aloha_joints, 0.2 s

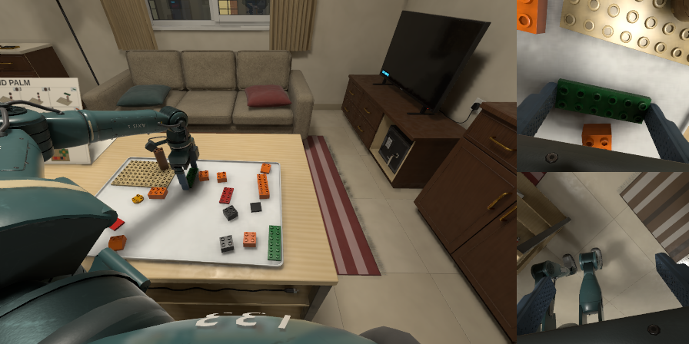R joints -21 134 30 112 -51 78 -143, 391 -279 274, 0 0 -100, 0 -100 0, 110. L joints 84 76 -102 82 -89 72 -55, 433 514 18, 0 0 -100, 87 49 1, 95. Torso joints 356. Base. Head 31 41. Camera 102 43 492, 65 39 -66, 51 -86 0
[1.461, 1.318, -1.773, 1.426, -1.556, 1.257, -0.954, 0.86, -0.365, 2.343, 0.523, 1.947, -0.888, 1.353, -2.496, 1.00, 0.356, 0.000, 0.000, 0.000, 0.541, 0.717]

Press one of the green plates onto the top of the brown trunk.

[1.491, 1.336, -1.752, 1.433, -1.556, 1.307, -0.913, 0.77, -0.365, 2.343, 0.523, 1.947, -0.888, 1.353, -2.496, 1.00, 0.356, 0.000, 0.000, 0.000, 0.539, 0.717]
